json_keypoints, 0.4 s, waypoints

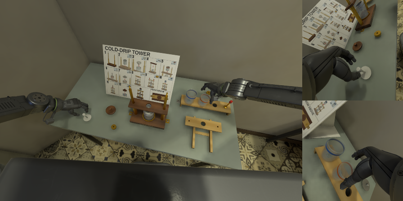R 514 -283 116, 0 0 -100, 96 28 0, 79, tips 12 -7 104, 20 85 105, 5 85 105, -8 33 56, -18 33 50. L 394 393 76, 0 -1 -100, -61 80 0, 30, tips 13 -18 104, 20 -61 105, 5 -61 105, -8 -34 56, -18 -33 50. Base. Head 3 59. Camera 121 4 680, 52 3 -85, 5 -100 0
{"right": {"points": [514.1, -282.8, 235.6, 466.5, -296.6, 115.7, 561.4, -269.3, 115.6], "thumb": [12.1, -6.7, 104.4], "index": [19.8, 84.7, 105.4], "middle": [5.4, 84.6, 105.2], "ring": [-8.5, 33.5, 55.8], "little": [-18.3, 32.6, 50.4]}, "left": {"points": [394.4, 393.5, 195.7, 378.6, 412.8, 75.6, 409.0, 372.7, 75.7], "thumb": [12.8, -18.1, 104.3], "index": [20.1, -61.1, 105.4], "middle": [5.2, -61.0, 105.3], "ring": [-8.3, -33.7, 55.7], "little": [-18.2, -32.9, 50.0]}, "base": [0.0, 0.0, 0.000], "head": [0.051, 1.021]}

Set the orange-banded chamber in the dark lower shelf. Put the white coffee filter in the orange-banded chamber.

{"right": {"points": [514.2, -282.5, 213.8, 476.4, -293.5, 93.9, 551.6, -271.9, 93.8], "thumb": [12.2, 5.9, 104.5], "index": [19.8, 73.0, 105.5], "middle": [5.4, 72.2, 105.2], "ring": [-8.5, 33.4, 55.8], "little": [-18.1, 32.5, 50.4]}, "left": {"points": [393.1, 395.0, 181.6, 380.3, 410.2, 61.6, 404.6, 378.2, 61.7], "thumb": [12.8, -23.1, 104.3], "index": [20.1, -56.1, 105.4], "middle": [5.2, -56.0, 105.3], "ring": [-8.3, -33.7, 55.5], "little": [-18.1, -33.0, 50.1]}, "base": [0.0, 0.1, 0.000]}
